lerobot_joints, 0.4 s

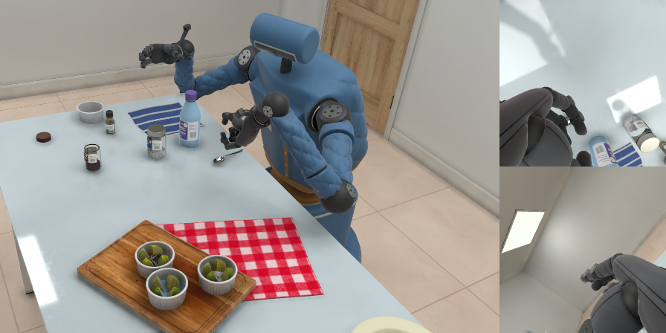R joints 55 41 -2 140 53 -50 112, 568 -167 273, 26 95 15, 96 -27 7, 96, tips 17 -13 122, 29 106 123, 6 107 125, -18 107 121. L joints 89 56 -24 120 -67 94 -10, 530 187 191, 24 -95 -18, 5 -18 98, 10, tips 17 -28 107, 26 -65 109, 6 -44 75, -13 -40 67. Torso joints 78. Camera 1198 1341 947, -47 -69 -55, -86 50 9
{"right_j1.pos": 55.0, "right_j2.pos": 41.4, "right_j3.pos": -1.7, "right_j4.pos": 139.6, "right_j5.pos": 52.8, "right_j6.pos": -50.4, "right_j7.pos": 111.8, "right_grip.pos": 100, "right_thumb_x.pos": 16.8, "right_thumb_y.pos": -12.7, "right_thumb_z.pos": 121.9, "right_index_x.pos": 29.1, "right_index_y.pos": 106.0, "right_index_z.pos": 123.5, "right_middle_x.pos": 5.6, "right_middle_y.pos": 107.0, "right_middle_z.pos": 124.6, "right_ring_x.pos": -18.0, "right_ring_y.pos": 106.8, "right_ring_z.pos": 121.1, "left_j1.pos": 88.6, "left_j2.pos": 56.2, "left_j3.pos": -24.4, "left_j4.pos": 119.6, "left_j5.pos": -67.3, "left_j6.pos": 94.3, "left_j7.pos": -10.0, "left_grip.pos": 10, "left_thumb_x.pos": 17.3, "left_thumb_y.pos": -28.0, "left_thumb_z.pos": 107.4, "left_index_x.pos": 25.6, "left_index_y.pos": -64.6, "left_index_z.pos": 109.0, "left_middle_x.pos": 5.6, "left_middle_y.pos": -43.7, "left_middle_z.pos": 74.9, "left_ring_x.pos": -13.1, "left_ring_y.pos": -40.2, "left_ring_z.pos": 66.7, "t1.pos": 77.9}

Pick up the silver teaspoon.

{"right_j1.pos": 55.0, "right_j2.pos": 41.3, "right_j3.pos": -1.8, "right_j4.pos": 139.5, "right_j5.pos": 52.8, "right_j6.pos": -50.4, "right_j7.pos": 111.8, "right_grip.pos": 100, "right_thumb_x.pos": 16.8, "right_thumb_y.pos": -12.7, "right_thumb_z.pos": 121.9, "right_index_x.pos": 29.1, "right_index_y.pos": 105.9, "right_index_z.pos": 123.5, "right_middle_x.pos": 5.6, "right_middle_y.pos": 107.0, "right_middle_z.pos": 124.6, "right_ring_x.pos": -18.0, "right_ring_y.pos": 106.8, "right_ring_z.pos": 121.1, "left_j1.pos": 99.0, "left_j2.pos": 47.4, "left_j3.pos": -39.7, "left_j4.pos": 123.2, "left_j5.pos": -67.5, "left_j6.pos": 101.5, "left_j7.pos": 3.7, "left_grip.pos": 10, "left_thumb_x.pos": 17.4, "left_thumb_y.pos": -27.8, "left_thumb_z.pos": 107.5, "left_index_x.pos": 25.5, "left_index_y.pos": -64.9, "left_index_z.pos": 108.9, "left_middle_x.pos": 5.6, "left_middle_y.pos": -43.7, "left_middle_z.pos": 74.8, "left_ring_x.pos": -13.1, "left_ring_y.pos": -40.2, "left_ring_z.pos": 66.1, "t1.pos": 77.7}
